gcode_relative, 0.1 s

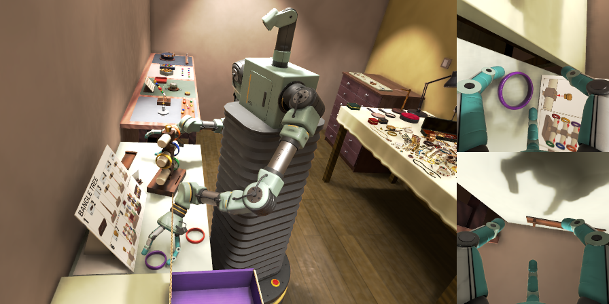R 394 -471 87, 62 -45 -64, 71 67 21, 104, tips 0 -60 147, 52 30 147, -52 30 147. L 586 223 52, 64 37 -67, 58 34 74, 104, tips 0 60 147, 52 -30 147, -52 -30 147. Base. Camera 768 931 890, -45 -74 -49, -88 46 11

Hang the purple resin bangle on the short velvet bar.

T1 G91 G1 X0.0 Y0.0 Z0.0 A0.0 B0.0 C0.0 S104.0
T2 G91 G1 X1.6 Y1.1 Z-3.7 A0.0 B0.0 C0.0 S103.9
